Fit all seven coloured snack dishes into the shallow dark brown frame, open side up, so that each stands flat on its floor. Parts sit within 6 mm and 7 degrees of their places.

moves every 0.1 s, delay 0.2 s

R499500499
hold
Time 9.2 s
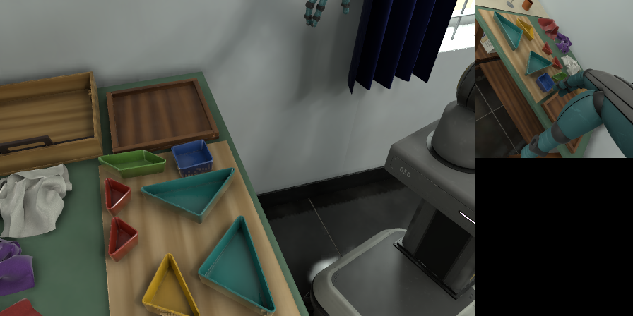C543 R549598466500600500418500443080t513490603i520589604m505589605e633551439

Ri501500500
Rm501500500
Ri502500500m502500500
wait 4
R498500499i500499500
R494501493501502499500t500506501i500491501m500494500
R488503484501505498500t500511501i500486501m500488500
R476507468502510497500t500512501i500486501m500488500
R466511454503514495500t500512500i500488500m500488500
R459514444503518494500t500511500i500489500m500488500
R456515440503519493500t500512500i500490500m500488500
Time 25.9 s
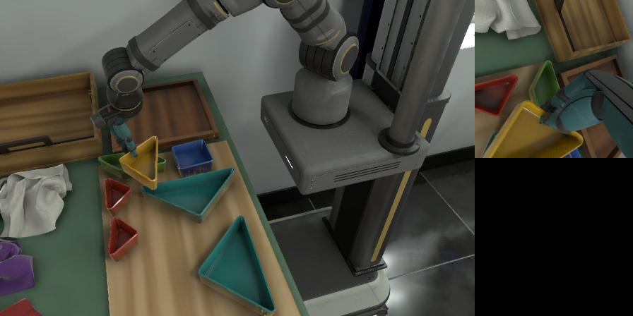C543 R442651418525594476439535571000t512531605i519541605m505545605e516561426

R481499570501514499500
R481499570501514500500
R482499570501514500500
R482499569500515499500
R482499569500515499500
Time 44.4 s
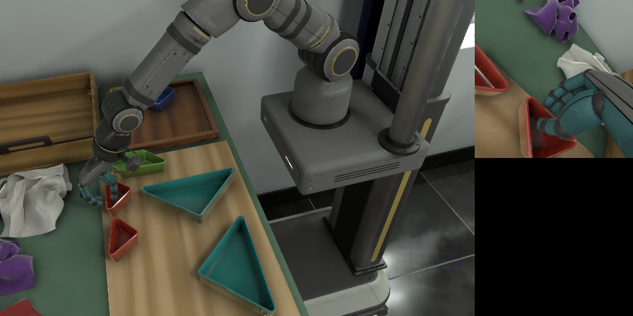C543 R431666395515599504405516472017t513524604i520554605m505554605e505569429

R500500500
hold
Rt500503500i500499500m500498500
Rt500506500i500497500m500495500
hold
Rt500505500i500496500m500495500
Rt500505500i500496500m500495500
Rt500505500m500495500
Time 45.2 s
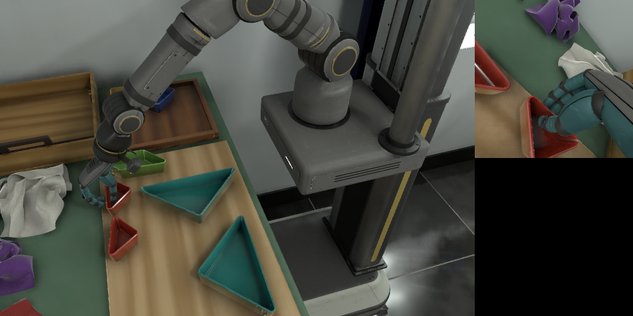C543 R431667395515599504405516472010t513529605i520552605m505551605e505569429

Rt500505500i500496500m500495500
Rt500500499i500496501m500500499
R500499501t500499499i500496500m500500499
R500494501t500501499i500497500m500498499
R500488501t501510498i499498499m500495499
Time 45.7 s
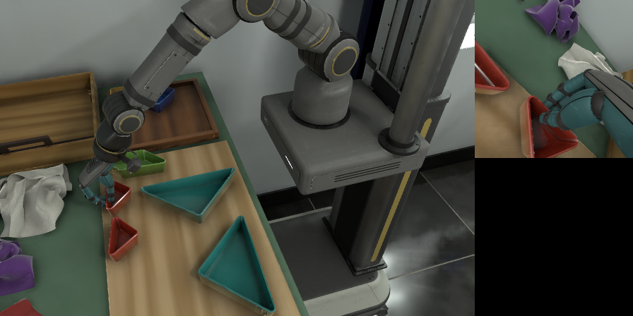C543 R431667395515599504405516472002t513532605i520547605m505546606e505569429

R500478500t501517495i499496498m499493497
R499472500t502520493i498494497m499491496
R499472500t502518493i498492497
R499477501i498492496
R500486501m499491495
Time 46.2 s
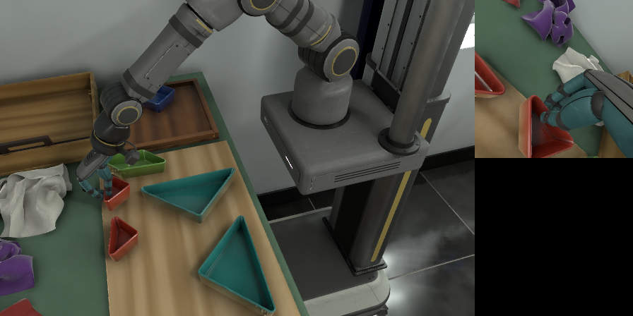C543 R431660395515599504405516472000t513534605i520546606m505546606e507566430

hold
hold
hold
R500493508
R501488519500499499500
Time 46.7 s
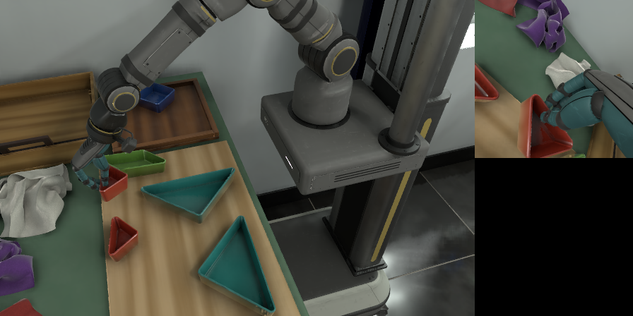C543 R431654395515599504405516472000t513534605i519546605m504545605e509564431

R502487540500498499500
R502492558501497498500
R503496570501496498500
R503499574501496497500
R504500575501496497500
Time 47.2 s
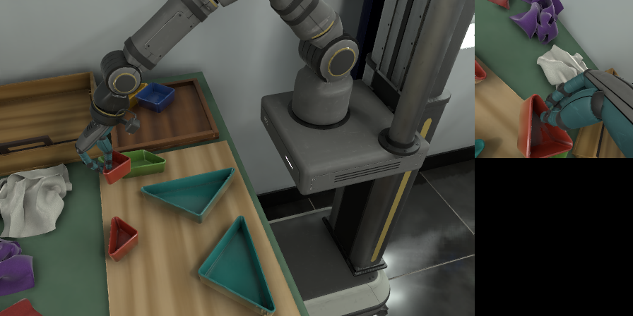C543 R431651407516599505406517470000t513534605i519546605m504545605e511560439

R503500575502496497500t501516493
R503501575502496497500
R503502574502496497500
R503505570501497498500
R503507562501497498500
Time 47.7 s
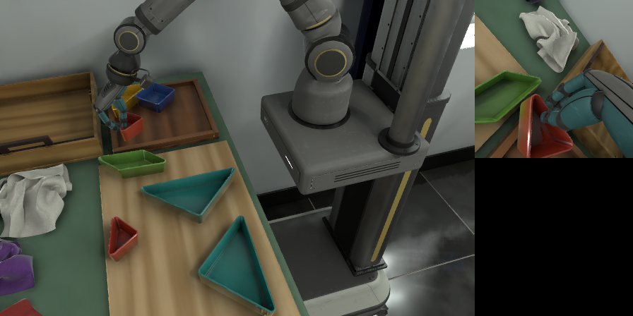C543 R432651441519598508409521465000t513534605i519546605m504545605e512557456

R502509547
R502509530501498499500
R501506515
hold
hold
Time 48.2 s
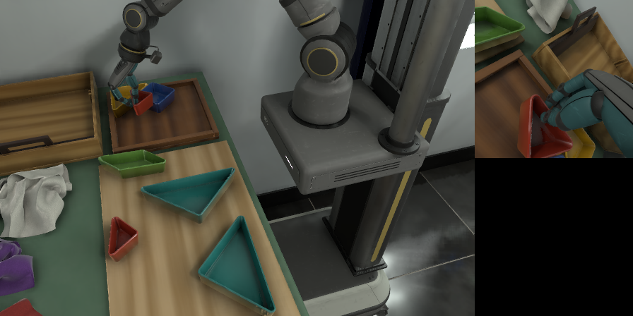C543 R433653465521597510411523461000t512534604i519546605m504545605e511560467

hold
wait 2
R500500500502501501500t500516494i499492497m500491495
R500501500504501502500
R499501500505501503500
R499501499506501504500
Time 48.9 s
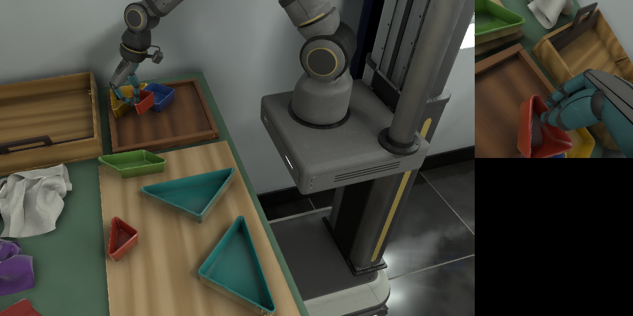C543 R434655467521597511411524461000t512534604i519546605m504545605e511560467

R500501500506501504500
R500503499506501503500
R500507500504501502500
R500512501
R501516502
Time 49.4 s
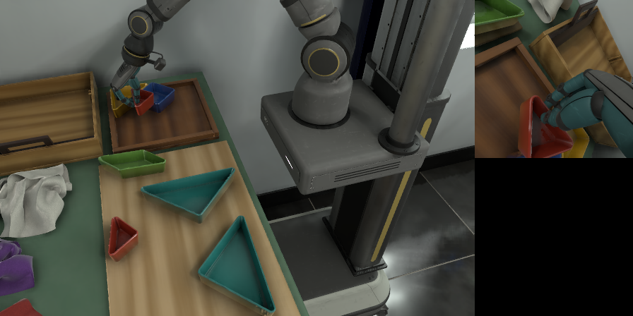C543 R433655468516597518409522464000t512534605i520546605m503545605e512558464

R501517502
R501516502
R500514501
R501511501
R500507501
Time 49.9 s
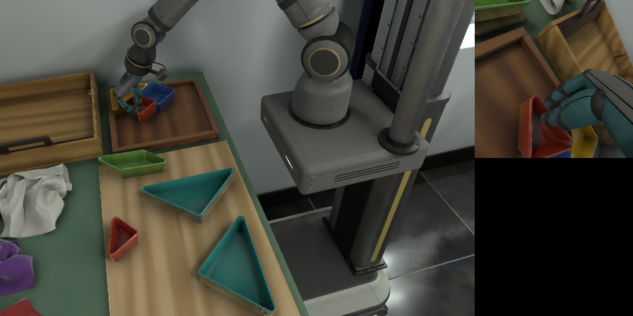C543 R434662468515597521409522466000t512534605i520546605m503545605e509560464

Rm501490494
R500501500
hold
Rm500491495
hold
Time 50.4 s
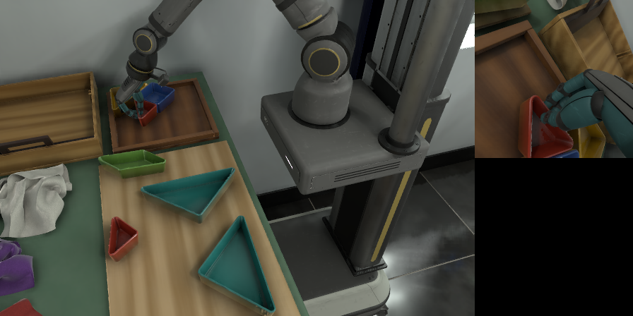C543 R434666469515597521409522466000t512533605i520545605m505545605e507562465

hold
Rt500517493m498492496
Rt500509497i499497499m498496498
Rt500501500i500501500m499500500
R500499500t500499500m500501500
Rt500498500i500501500m501501500
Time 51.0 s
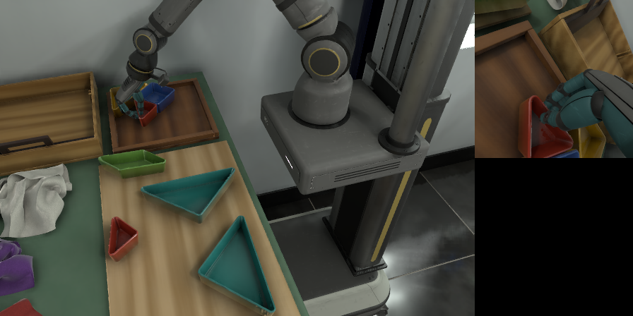C543 R434665468515597521409522466000t512533605i520545605m507545605e507562465

Rt500498500i500502500m501502500
Rt500498500i500503500m501503500
Rt500493499i500508500m500508499
Ri500506500m499507500
hold
Rt500498500m498502501
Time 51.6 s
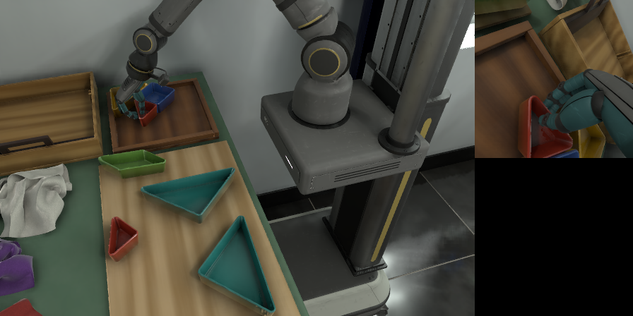C543 R434665468515597521409522466006t512530605i520549605m508548605e508562465

R500498500
R500494500m499500500
R500487500
R499479500
R499475497500499500500
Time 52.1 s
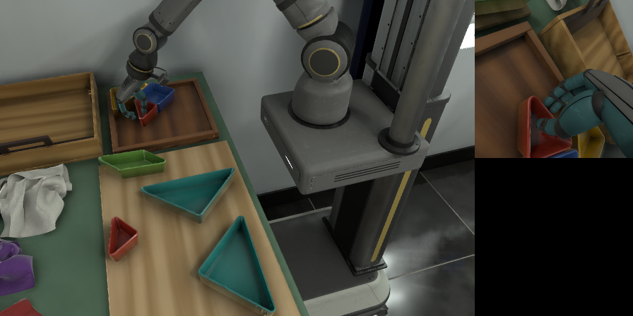C543 R434665468515597521409522466018t512524604i520554605m506555605e508561465

R499474490500496499500
R498479475499491497500
R496485458498485496500
R495493445498481494500
R494497438498479494500
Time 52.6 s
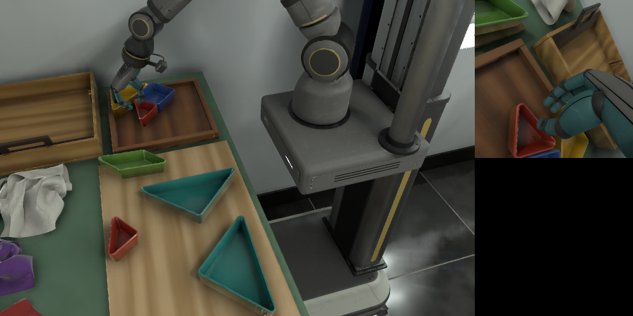C543 R434655465515596521411523461018t512524605i520554605m506554605e512558463

R494501435499478493500
R494503434499477493500
R494506436500478493500
R495508441500480494500
R496511452500483495500
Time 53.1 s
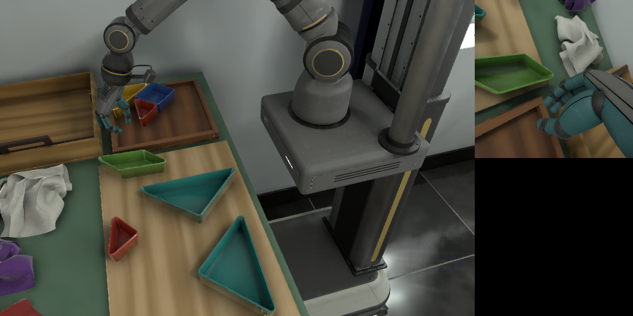C543 R432653441517595524428529437018t512524605i520554605m506554605e506562457

R497511467500488497500
R498509481500493498500
R499505491
hold
hold
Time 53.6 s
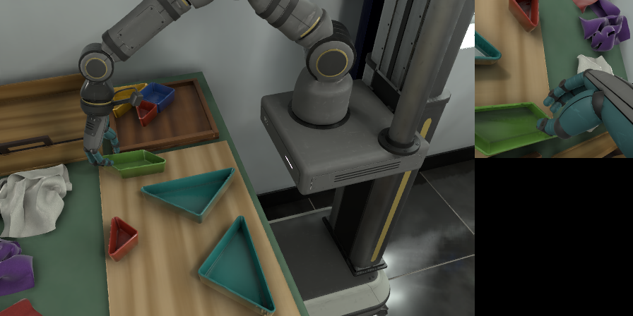C543 R430658418518594530451535420018t512524605i520554605m506554605e498570450

R500500501
hold
R500503501
R501509501499500501500
R501516501
R500520501
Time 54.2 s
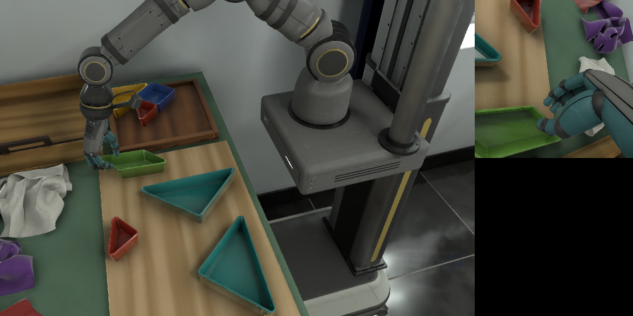C543 R430658417518594530451535420018t512524605i520554605m506554605e498570450

R500520501
R500516501
R500509500
R500504500
hold
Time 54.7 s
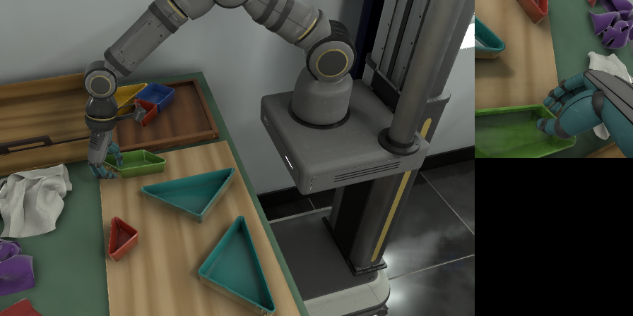C543 R430667417517594529451534420018t512524605i520554605m506554605e495573450

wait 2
Rt500503500i500498500m500497500
Rt500505500i500496500m500495500
Rt500505500m500495500
Rt500505500i500496500m500495500
Rt500505500i500496500m500495500
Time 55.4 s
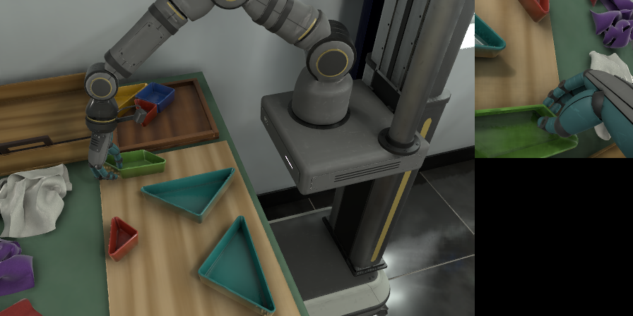C543 R430667417517594529451534420012t512527605i520552605m506551605e495574450

Rt500505500i500496500m500495500
Rt500505500i500496500m500495500
Rt500500499i500495500m500500499
R500499501t500500499i500495500
R500495501t501509497i499498499m499495498
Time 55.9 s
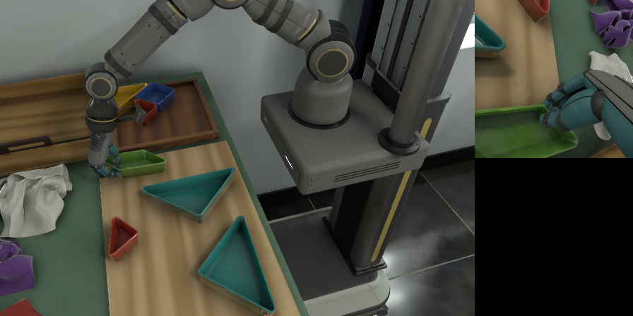C543 R430667417517594529451534420002t512532605i520546605m506546606e495574450

R500488501t502518494i498496497m499491497
R500479500t502523491i497493496m499490496
R500472500i498492496m499490495
R500472500t501520492
R500476500
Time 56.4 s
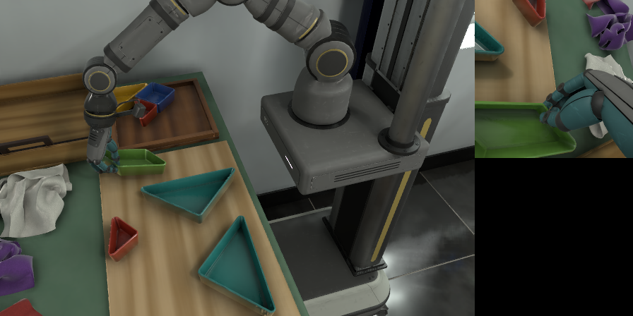C543 R430663417517594529451534420000t513533605i519546605m506545605e496572450

R500486500
hold
R500498501
hold
hold
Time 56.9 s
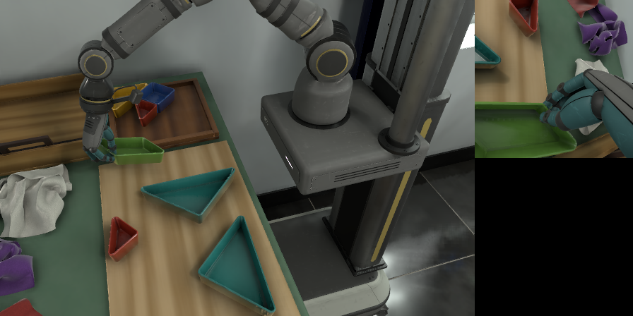C543 R430655417517594529451534420000t513533605i520546605m505545605e499569451

hold
R502493503500495499500
R504488508500489499500
R508488517500478499500
R511492524500468498500
R513496529500461498500
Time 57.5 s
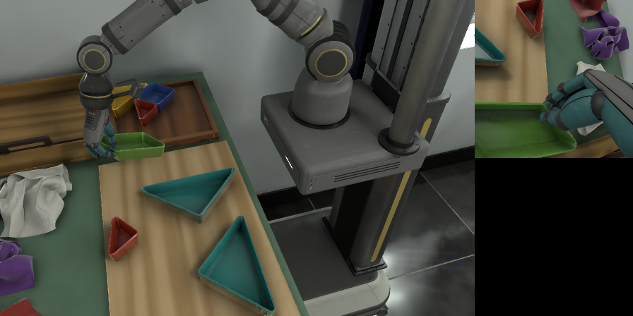C543 R431653419515594530458534416000t513533605i520546605m505545605e499568452

R512498531500458498500
R510499532501457498500
R508499532501457498500t500519492m499489494
R506499531501457498500
R504500531501457498500
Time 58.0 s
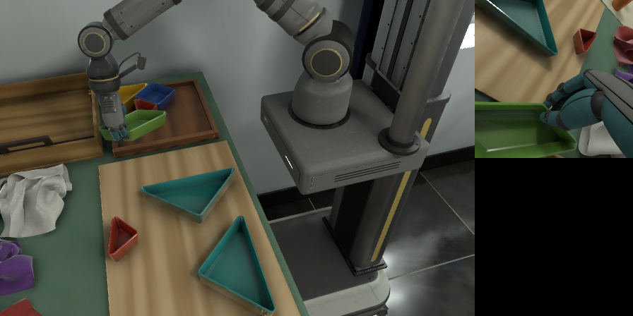C543 R435651432496594534516534407000t513533605i520546605m505545605e499569460

R502501531502457498500
R500503531502457498500
R498505528502460499500
R497506525502464499500
R497507519502473500500
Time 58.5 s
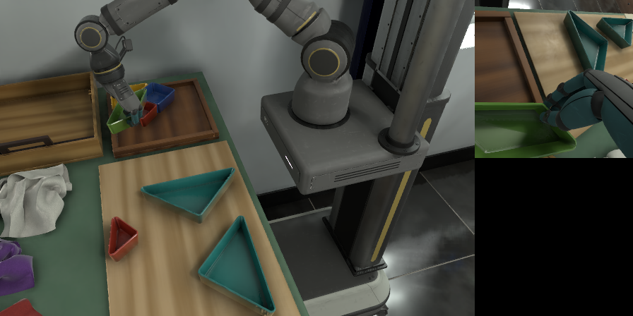C543 R436652446477594526571534438000t513533605i520546605m506545605e497572465

R498507512502482500500
R499505506501491500500
hold
hold
hold
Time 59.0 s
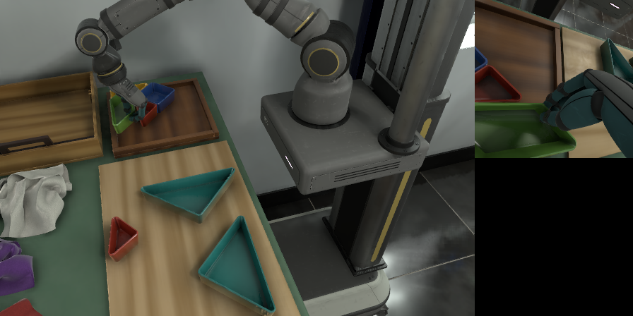C543 R435655453470594519587535466000t513533605i520546605m506545605e496575467

R499501500499501500500t499519492i498493498
R499503500497501500500
R499508500
R500513501
R500516502
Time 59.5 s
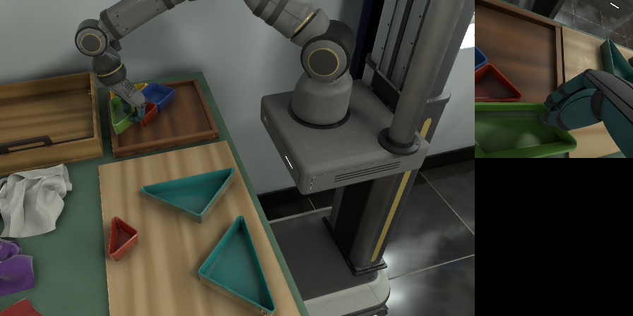C543 R434656453471594517587534464000t513533605i519546605m506545605e495576467

R500517502
R500516502
R500514502
R500510502
R500506501
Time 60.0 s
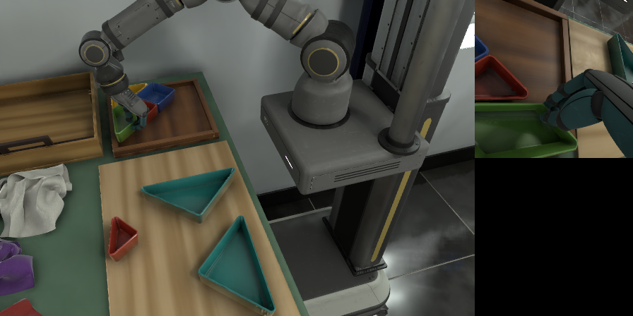C543 R434664453471594517587533464000t513533605i519546606m506545605e494579468

R500503500m498488493
R500501500
hold
hold
Rt499510497i500496499m499494497
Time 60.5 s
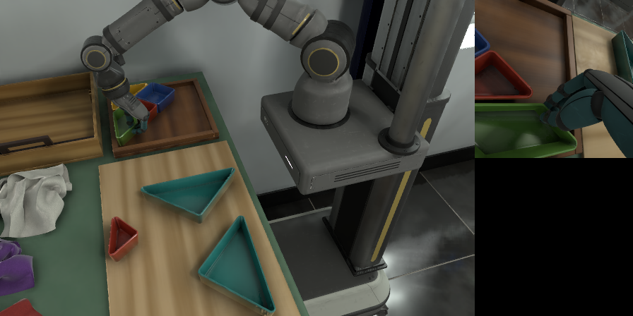C543 R434666454471594517587534464000t513533605i519546605m506545605e493580468

R500499500t500501500i500501500m500500501
Rt500499500m500501500
Rt500499500i500502500m500502500
Rt500499499i500502500m500503499
Rt500498500i500503500m500503500
Rt500492499i500508500m500508500
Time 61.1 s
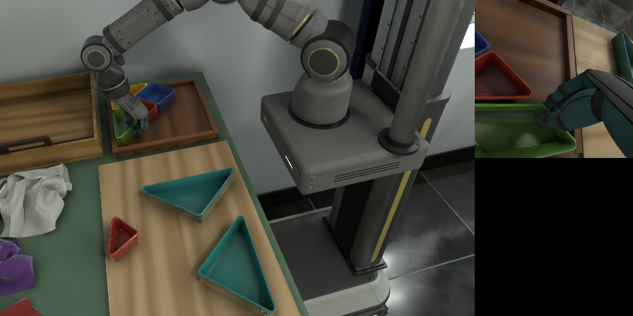C543 R434666454471594517587534464003t513531605i519547606m506546606e493580468

Rt500493499i500506500
Rt500496500m499505500
Rt500499500
R500497500i501500500
R500492500
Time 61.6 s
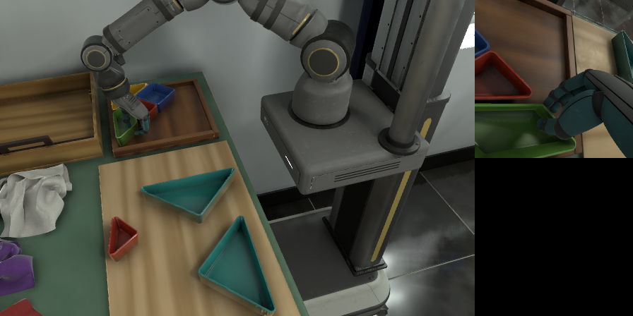C543 R434666454470594517587534464018t513524605i519554606m506554605e493580468

R500484500
R500477501
R502473497
R507474491500498500500
R517480479500496500500
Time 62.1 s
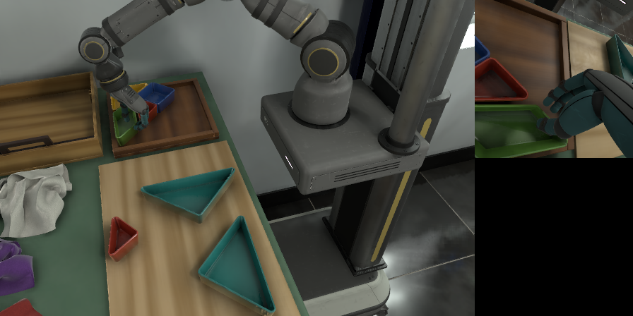C543 R434660454470594517587534464017t513524605i520554606m505554605e494578468

R529487465499493499500
R538493452499491499500
R542497446499489499500
R544499444499488499500
R544500444499488499500
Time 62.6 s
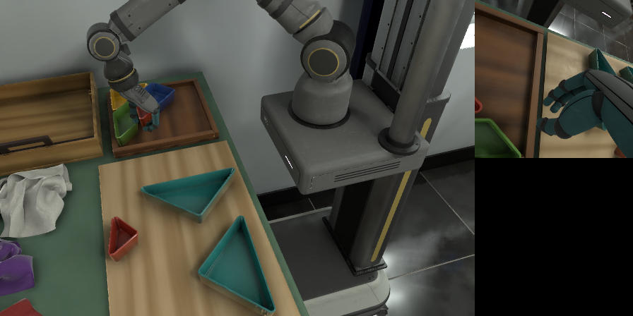C543 R445653440469594513590534472017t513524605i520554606m505554605e500569465

R545500444499489499500
R544500444499489500500
R544500444499489500500
R544500444499489499500
R544499444499489499500
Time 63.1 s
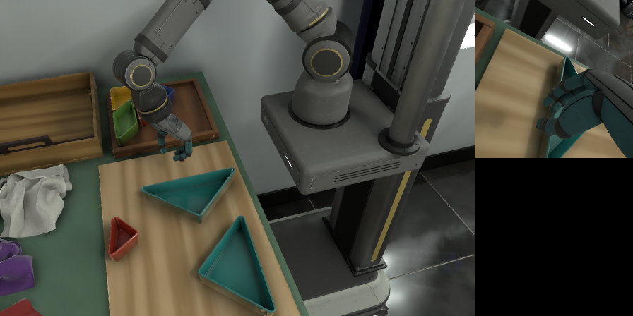C543 R466653414467594507594533489017t513524605i520554606m505554605e506561457

R544499444499489499500
R544499444499488499500
R544500444498488499500
R544501444498488499500
R544503444499489499500
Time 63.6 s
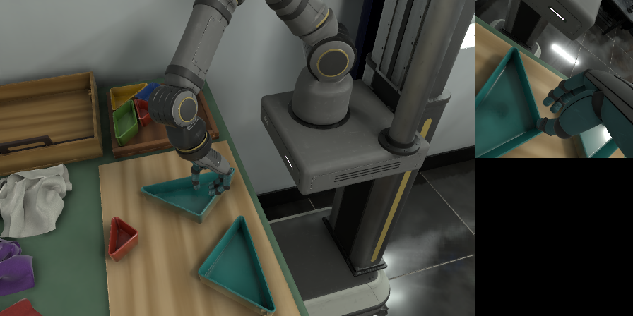C543 R486653388467595500594532506017t513524605i520554606m505554605e507561446

R542505446499490499500
R539508450499490499500
R532510460499492500500
R523511472499494500500
R513508484
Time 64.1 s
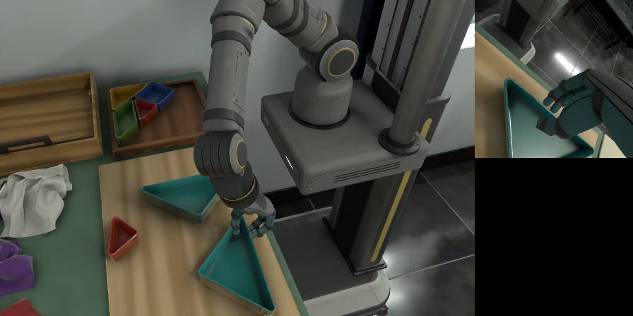C543 R505655364469595494593531521017t513524605i520554606m505554605e506567429

R505504494
R501501499499499500500
hold
hold
hold
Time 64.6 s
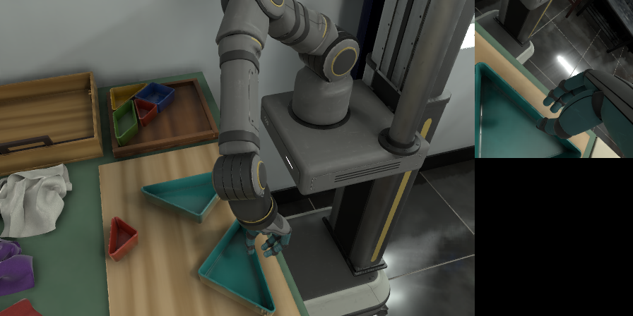C543 R510658358469595492592532525017t513524605i520554606m505554605e507571422

R499505501
R498512502
R498517502
R499518501
R500515501
R500511501
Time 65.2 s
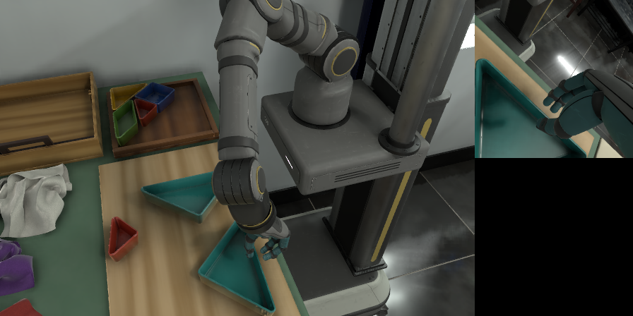C543 R510662358469595492591532525017t513524605i520554606m505554605e506573422

R499505501
R499502501
hold
hold
hold
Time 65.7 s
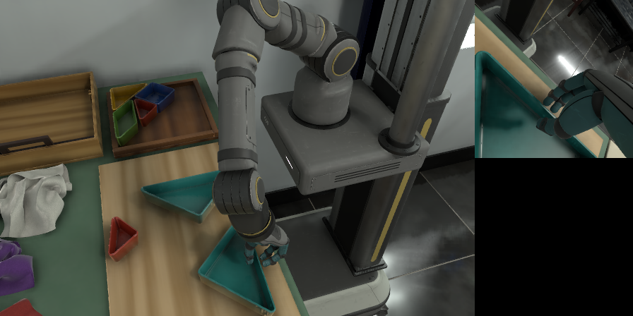C543 R510666358469595492591532525017t513524605i520554606m505554605e505575420

Rt500503500i500496500m500497500
Rt500505500i500494500m500495500
Rt500505500i500494500m500495500
Rt500505500i500494500m500495500
Rt500505500i500494500m500495500
Rt500505500i500494500m500495500
R499498501t500505500i499498499m500494500
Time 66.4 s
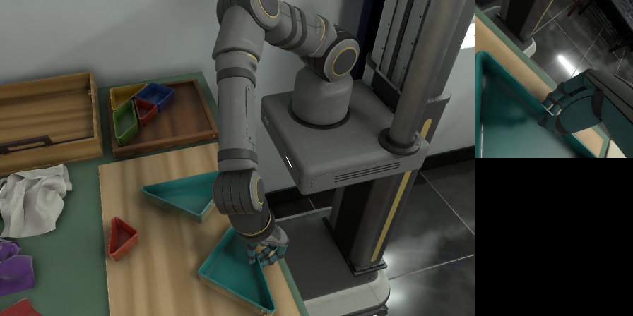C543 R510666358469595492591532525006t513529605i520548606m505549605e505575420

R499494501t500507497i498494497m500497498
R499488501t502521490i496488494m499491494
R500478500t505533480i496484491m498486490
R500471500t506537478i496484491m499486491
R500472500t506536478
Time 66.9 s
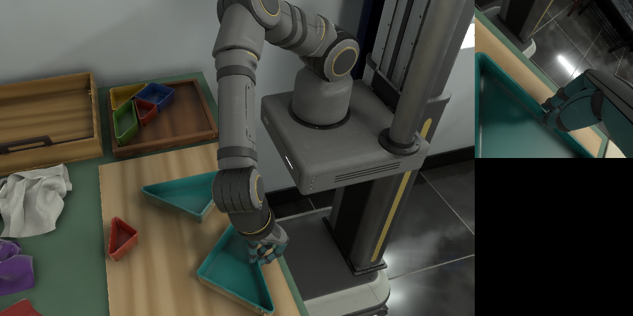C543 R510665358469595492592532525001t512531605i520543606m505545605e505574421

R500476501t506534479
R500485501i496483491
hold
hold
hold
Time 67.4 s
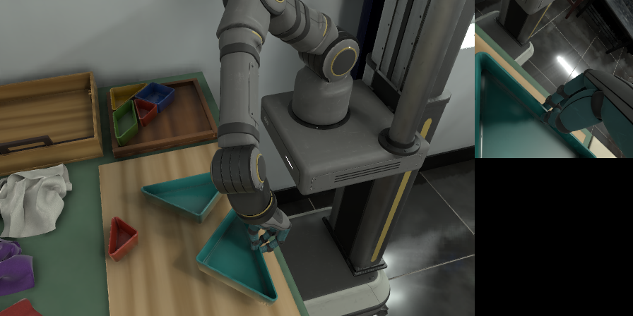C543 R510654358469595492592532525000t512533604i519544605m504544604e507570424

R496494508500504500500
R491490516500508500500
R481489532499516500500
R473493545499522500500
R467496555499527500500
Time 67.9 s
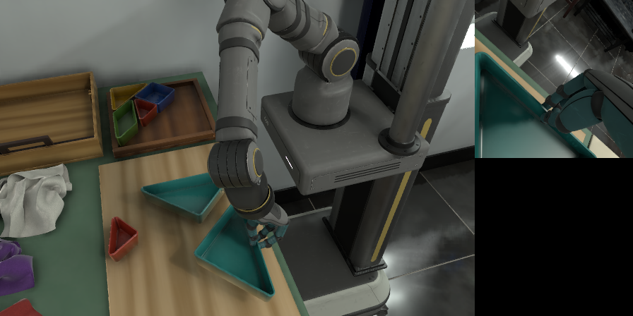C543 R509653359470595493592531523000t512533604i520543605m504544604e507568426

R466498558500529500500
R465499559500529500500
R465499559500529500500
R465499560500529500500
R465499560500530500500
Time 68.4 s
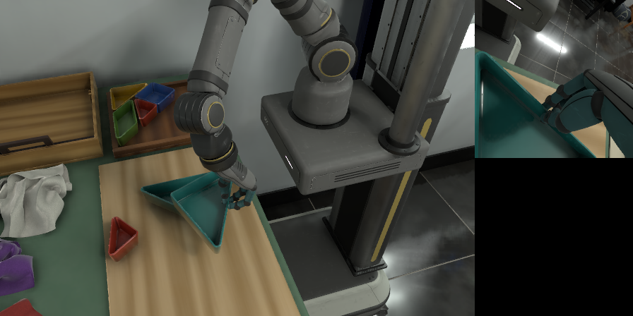C543 R495651383469595504593531483000t512533604i520543605m504544604e511558444

R465499559500530500500
R464499559499530500500
R464499559499529501500
R464499560500529501500
R465500559500529500500
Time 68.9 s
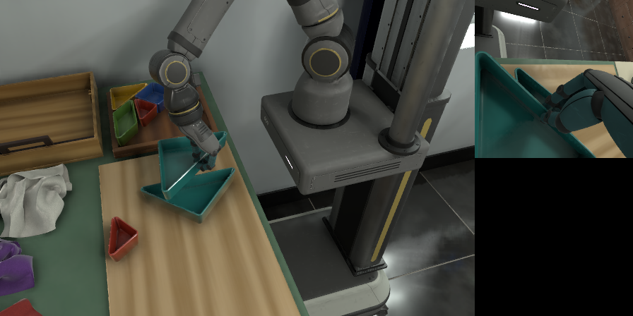C543 R479651410475595517576530442000t512533604i520543605m504544604e518554456

R465501558500529500500
R467503555500528501500
R470505549501524501500
R478506537501518501500
R485506525500512501500
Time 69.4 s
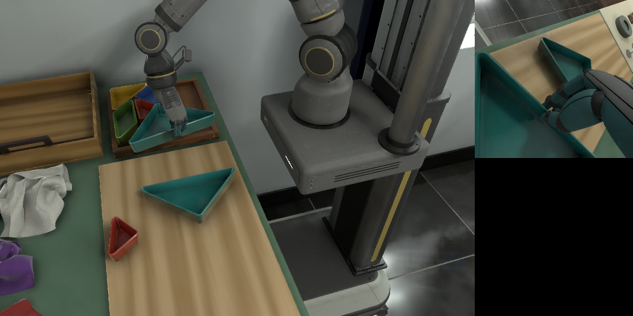C543 R464652434484596524546529416000t512533604i520543605m504544604e518555465

R493503513
Rm500487492
R499499500501501500500
hold
R500499500501500500500
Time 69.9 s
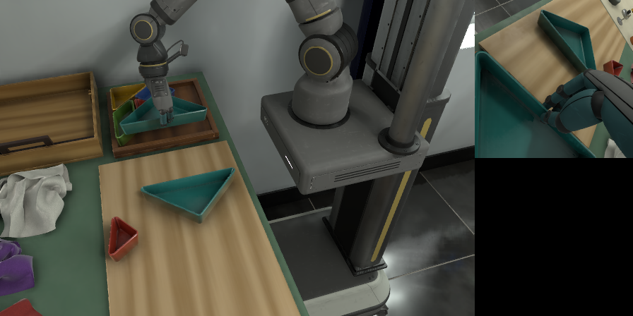C543 R456654448488596527525529408000t512533604i520543605m504544604e516557469

R500500500
R501504499500500501500
R500510498500500502500
R499516499
R498519501
